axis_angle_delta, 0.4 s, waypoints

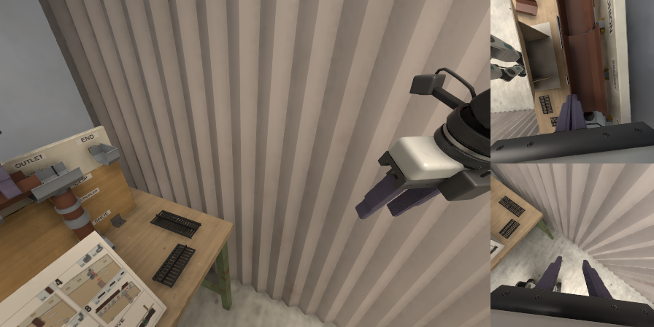R 385 -278 396, 35 0 -94, -1 -100 0, 52. L 555 479 363, -6 -8 -99, 50 86 -10, 1. Base. Camera 158 -10 658, 83 -9 -54, -11 -99 0

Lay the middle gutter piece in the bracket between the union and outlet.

right position: 0.1 0.0 0.0
left position: -0.1 0.1 -1.9; rotation: 0.85 -0.52 0.02 4.7; gripper: 0.0
base: 0.0 0.0 0.0
